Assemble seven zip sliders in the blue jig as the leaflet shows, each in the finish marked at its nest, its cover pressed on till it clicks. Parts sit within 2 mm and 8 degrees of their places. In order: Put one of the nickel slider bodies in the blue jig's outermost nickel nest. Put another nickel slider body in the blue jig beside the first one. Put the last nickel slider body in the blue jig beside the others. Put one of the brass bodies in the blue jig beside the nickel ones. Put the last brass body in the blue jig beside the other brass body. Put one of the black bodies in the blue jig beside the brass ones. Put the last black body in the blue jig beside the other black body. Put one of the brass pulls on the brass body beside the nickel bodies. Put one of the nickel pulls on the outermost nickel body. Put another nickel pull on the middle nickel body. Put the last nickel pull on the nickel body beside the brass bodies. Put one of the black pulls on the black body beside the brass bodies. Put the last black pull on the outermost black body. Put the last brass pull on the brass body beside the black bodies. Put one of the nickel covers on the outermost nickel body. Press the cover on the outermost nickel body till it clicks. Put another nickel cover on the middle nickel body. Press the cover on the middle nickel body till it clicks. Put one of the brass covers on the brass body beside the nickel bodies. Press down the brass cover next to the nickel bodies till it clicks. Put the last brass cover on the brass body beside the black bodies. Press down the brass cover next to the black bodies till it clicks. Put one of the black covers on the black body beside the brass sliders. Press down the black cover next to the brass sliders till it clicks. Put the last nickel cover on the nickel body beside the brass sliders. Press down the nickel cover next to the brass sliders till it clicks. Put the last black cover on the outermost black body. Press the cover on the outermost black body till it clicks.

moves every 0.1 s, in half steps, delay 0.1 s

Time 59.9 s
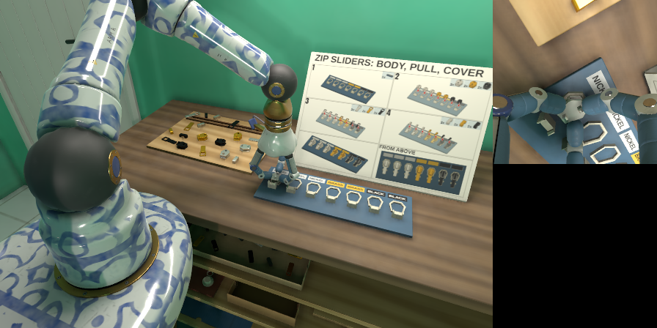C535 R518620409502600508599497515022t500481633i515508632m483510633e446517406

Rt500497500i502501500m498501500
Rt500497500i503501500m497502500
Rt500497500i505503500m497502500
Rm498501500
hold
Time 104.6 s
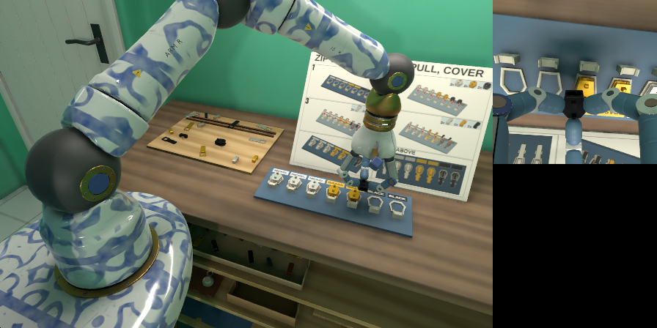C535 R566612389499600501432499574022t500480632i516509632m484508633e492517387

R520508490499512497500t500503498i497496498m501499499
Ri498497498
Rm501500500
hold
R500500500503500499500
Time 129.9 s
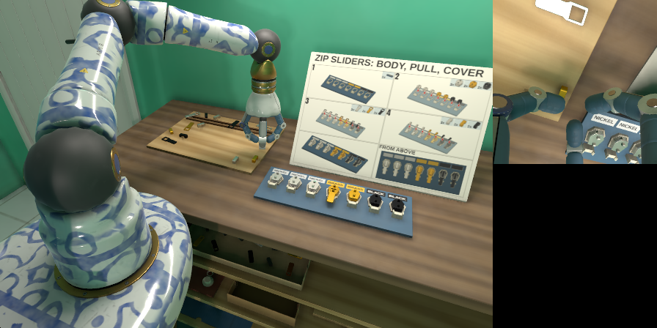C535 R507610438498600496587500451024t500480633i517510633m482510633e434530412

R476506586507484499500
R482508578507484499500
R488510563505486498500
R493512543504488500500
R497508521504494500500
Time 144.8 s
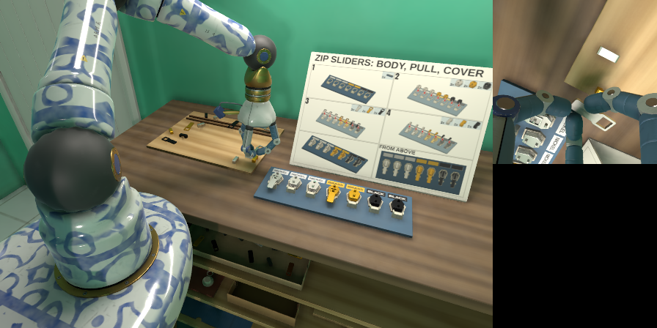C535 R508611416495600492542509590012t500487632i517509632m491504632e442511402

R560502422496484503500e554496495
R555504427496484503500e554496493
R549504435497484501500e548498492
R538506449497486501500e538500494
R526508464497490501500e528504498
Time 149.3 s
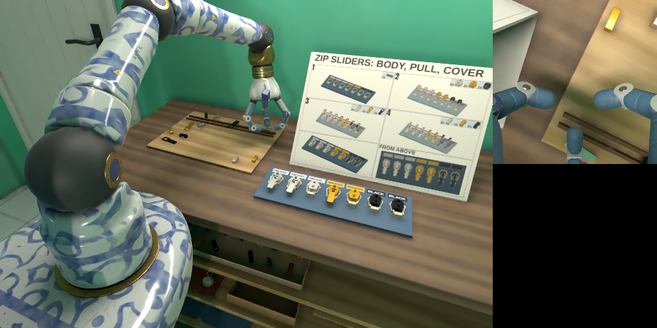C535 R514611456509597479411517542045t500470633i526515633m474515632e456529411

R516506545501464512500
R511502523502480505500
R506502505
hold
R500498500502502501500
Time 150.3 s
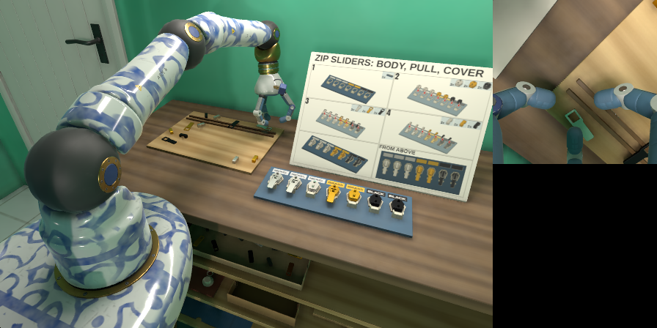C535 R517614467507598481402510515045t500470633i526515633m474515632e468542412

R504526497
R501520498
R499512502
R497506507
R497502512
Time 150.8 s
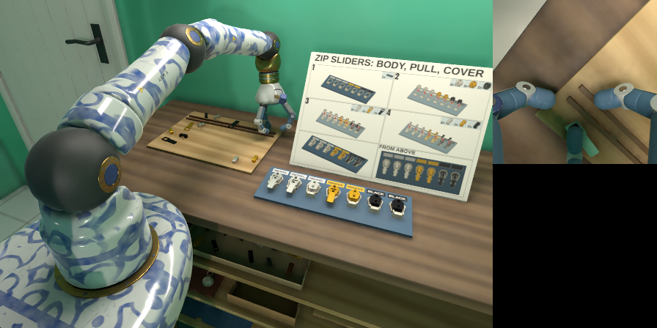C535 R518619467507598481402510516045t500470633i526515633m474515632e467543413

R496498513502498501500
R496498513
R495500515500500500500
R496500513
R497500507
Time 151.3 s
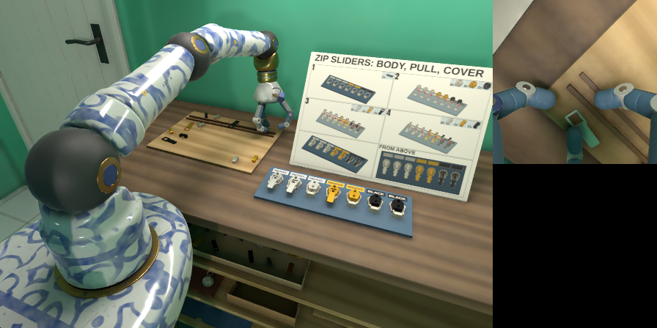C535 R517619471507598482402510515045t500470633i526515633m474515632e471549413

R499496502
R500486500
R499476502502498501500t500504500i497498500m502499500
R491480509504486502500t500506500i496497500m507496500
R486492515506474505500t500506500i496497500m509495500
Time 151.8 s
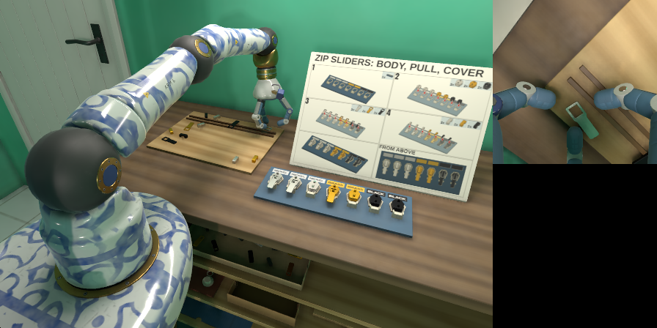C535 R516617472507598483402510515043t500471633i525515633m474515632e471547413

R484496519508468506500t500504500i495497500m504498500
R482496518508466506500t500503500i495498500m504498500
R482494518508466506500t500503500i496498500
R482494520508468506500t500503500
R483496521510468507500t500501498i497498498m503498498
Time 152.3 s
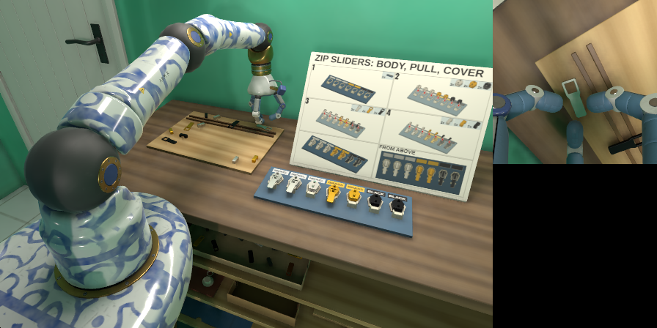C535 R512615477506599491401504486027t500478633i518511633m482510633e467542413

R484496519510468507500t500501500i499500500m501500500
R485496517508468506500
R484496519508470506500m499501501e496496500
R490498511505482504500
R496500503502494501500m499500500
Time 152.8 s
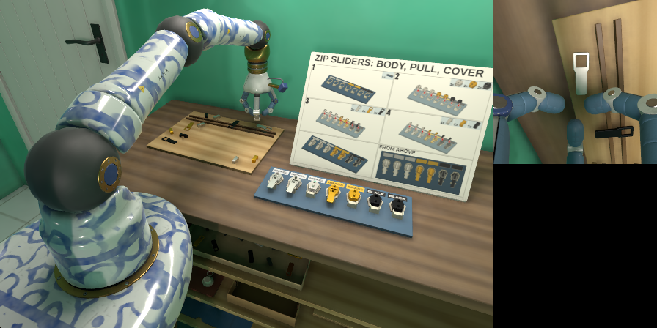C535 R507614483501600501410501456024t500480633i517510633m483510632e466539412

hold
hold
R500498500500518500500
R500498500500536500500
R500498500502550501500
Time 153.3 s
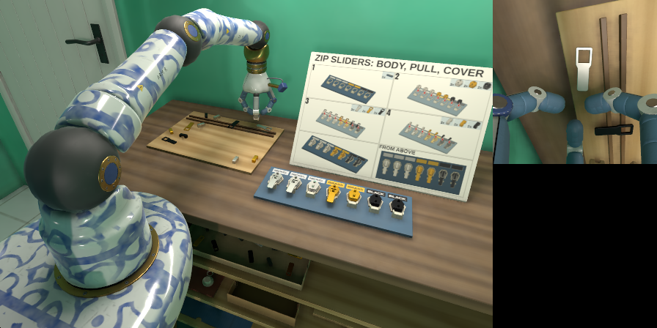C535 R506614483500600501407501463024t500480633i517510633m483510632e466539412

R500498500502562501500
R500498500500566500500
R500498500500566500500
R500498500501566498500
R501500498501566498500
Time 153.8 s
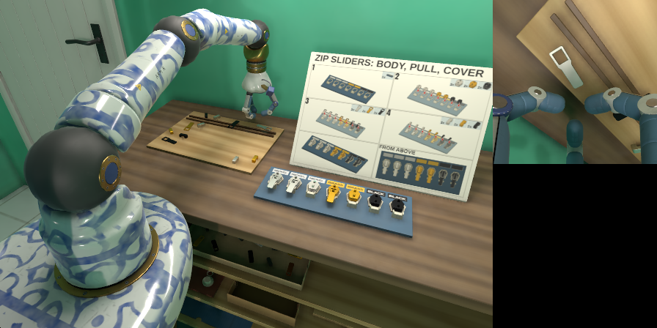C535 R506614483501600502401501515024t500480633i517510633m483510632e465539413

R500500500500566500500
R500498500502568501500e493508505
R500498500502568501500
R500498500500566500500
R503498499500566500500
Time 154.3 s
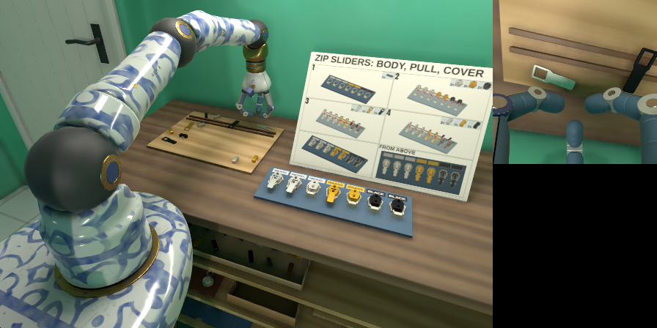C535 R506613483502600501435500576024t500480633i517510633m483510632e463541414

R501500498502566501500
R498498499503566499500
R500498500501566498500
R500498500502566501500
R500500500502566501500
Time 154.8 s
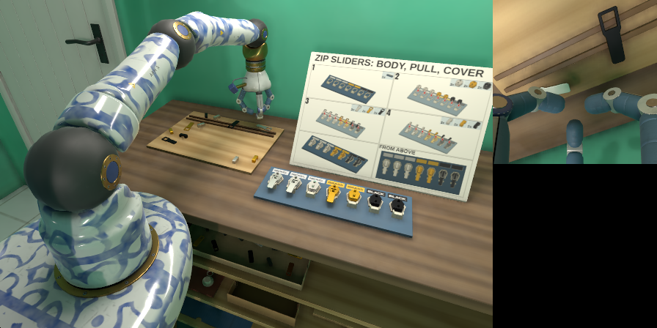C535 R506613483502600500494500600024t500480633i517510633m483510632e462541414

R500498500502566501500
R500498500502566501500
R500498500502566501500e497512505
R500498500502566501500
R500498500502566501500
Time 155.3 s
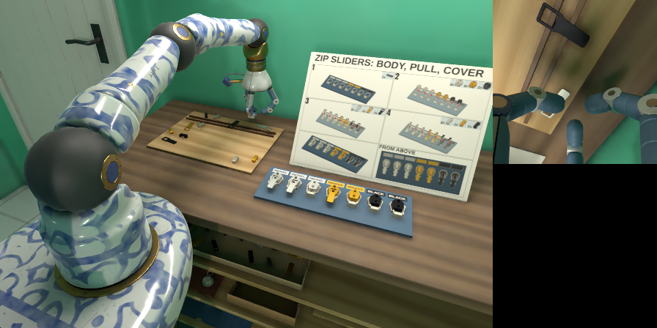C535 R506613483502600500550499587024t500480633i517510633m483510632e462543414

R501500498502568501500
R500500500502568501500
R500498500502566501500
R502498501502566501500
R502498501502566501500
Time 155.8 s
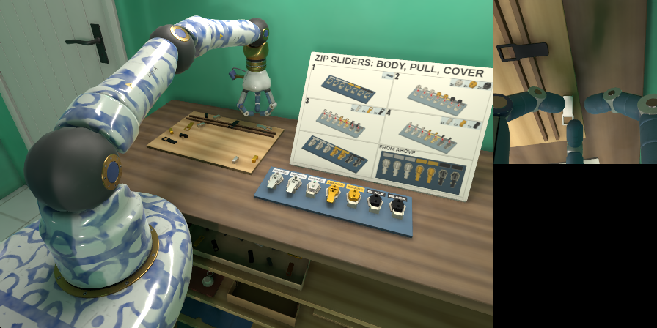C535 R506613483501600500592499539024t500480633i517510633m483510632e462543414

R500500500502566501500
R500498500502566501500
R500498500502566501500
R501498498502564501500
R500498500502556501500
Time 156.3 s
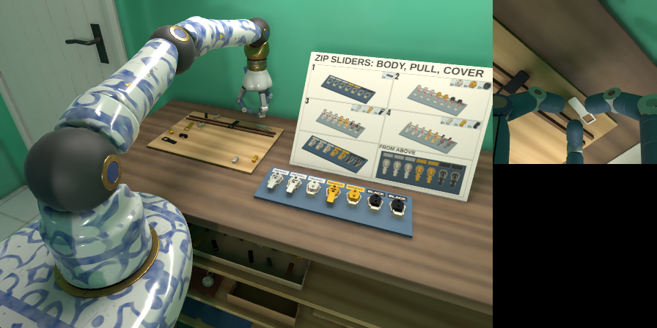C535 R506613483500600501597500476024t500480633i517510633m483510632e462544415

R500498500500542500500
R500500500500522500500
R500500500
hold
R500500500500500500500
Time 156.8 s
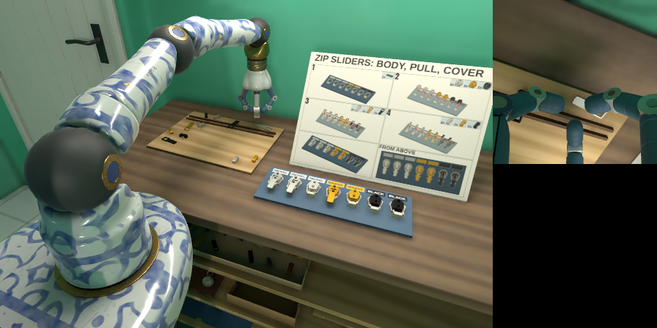C535 R506612483500600502584501446024t500480633i517510633m483510632e461543415

hold
R502498496499504502500t500498500i503501500m498501500
R502496481496524513500t500492500i508504500m493504500e515508496
R505496467493544523500t500490500i509505500m492505500e529506494
R506496461491552529500
R505494462491552529500
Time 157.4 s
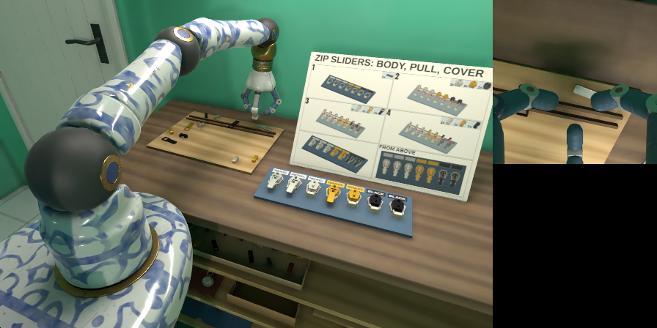C535 R507612477485599499565509425042t500471633i525515633m476514633e467544413

R504496478496532518500
hold
R499500497
hold
hold
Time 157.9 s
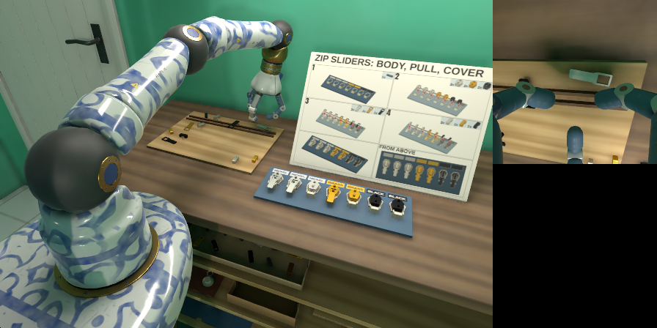C535 R507611474477597499553512416045t500469633i526515633m474515633e469543412

hold
R502514501
R502530501
R502532501501500498500
R501528498
R500522500
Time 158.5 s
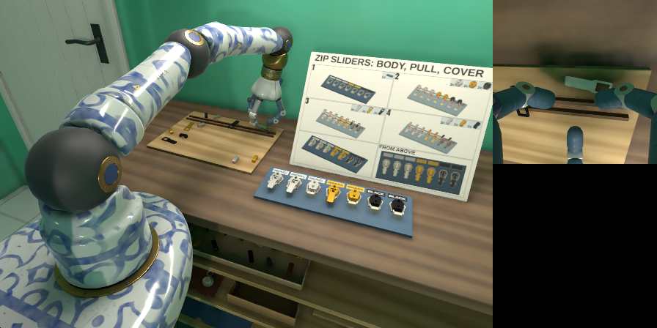C535 R507616474478598499553511416045t500469633i526515633m474515633e469545413

R502514501
R506506501
R512500503
R514500507
R513500506
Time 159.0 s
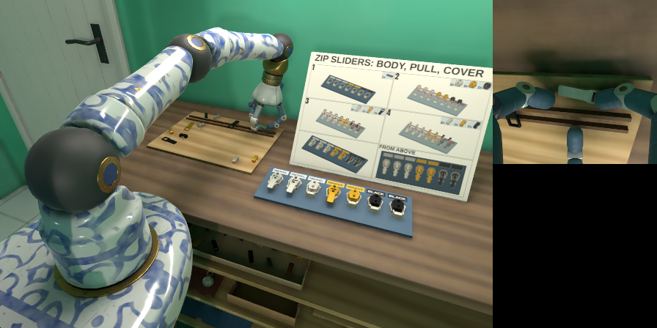C535 R509619475478598499553511416045t500469633i526515633m474515633e473549412

R513500504
R513500504500500500500
R510500503
R504498502
R500486500
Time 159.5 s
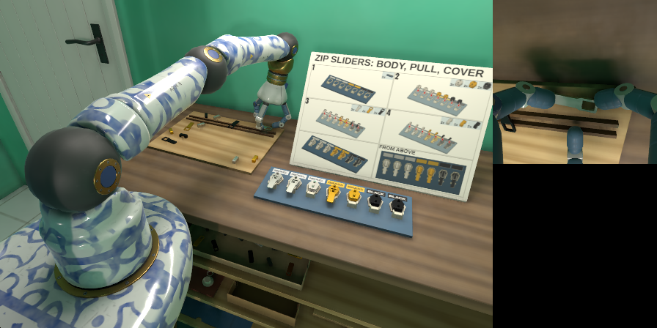C535 R512620476478598499554511416045t500469633i526515633m474515633e478553410

R500476500501498498500t500501500i498498500m502498500
R498480504501488494500t500506500i493496500m504497500
R497490510503476490500t500510500i494496500
R499496511503472488500t500506500m504498500
R497494510504472487500t500503500i496498500m504498500
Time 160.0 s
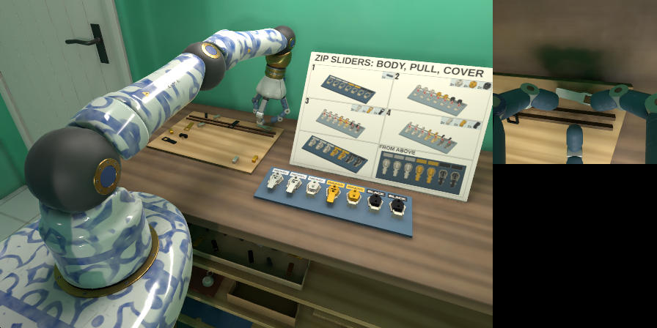C535 R512616477483598499562510422035t500475633i521512633m477513633e477551411

R497494510504472487500t500502500m504498500
R499494511504472487500t500499499i499499499m501500499
R500496509502472486500t500502498i495497498m505497498
R497494510502474486500t500500499i499500500m501500500
R499496506503484490500t500503499i496498498m504497498
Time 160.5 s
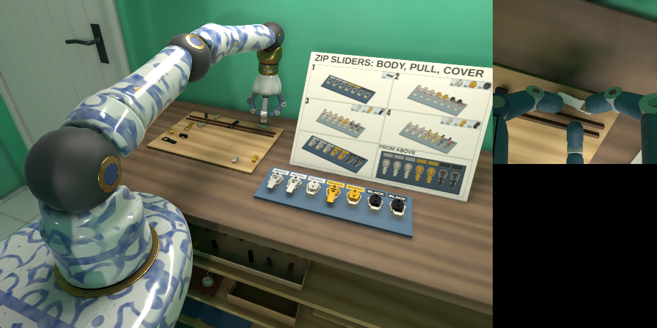C535 R512615480495600499581503442026t500478632i517510632m482511632e469547413

R499498502t500501501i501501501m500500501
Rt500501500i498499499m502499499
Rt500500501i502501502m499501502
Ri502501501m499501501
hold
R498500495498500504500t500495500i506503500m494503500
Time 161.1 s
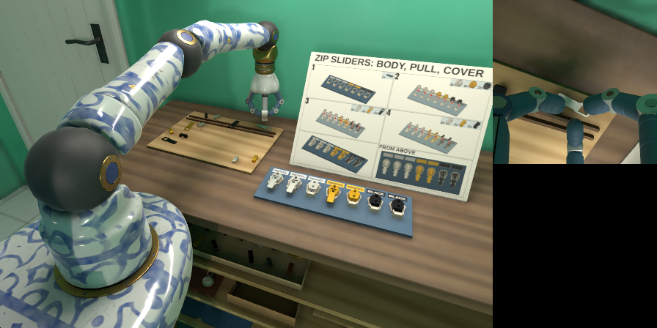C535 R512614481500600500585500448023t500480633i517510632m484510632e465545414

R494502488497500507500t500490500i509505500m490505500
R493504481494502513500
R492504476492504516500i505503500m495503500
R491506473491504518500t500498500
R489510472490504520500
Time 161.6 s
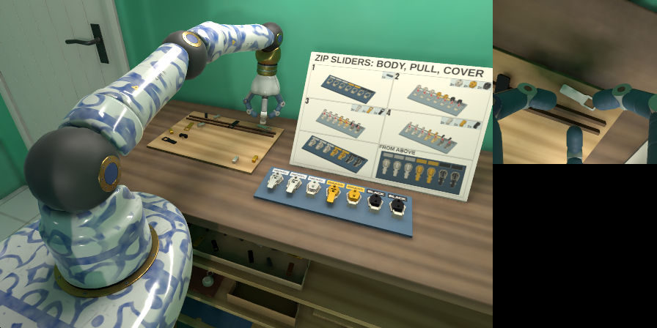C535 R510615477491600496584505446043t500471633i525514633m474515632e468546413

R492512476491502518500
R495516482494502513500
R496518489
R500514496
R500508500
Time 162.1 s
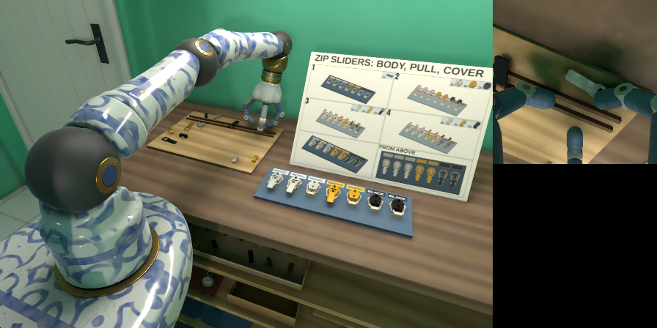C535 R508619471479597490582513444044t500470633i526515633m474515632e473549412

hold
hold
R500502500499500502500
R502504501i501500501
R506504505499500497500
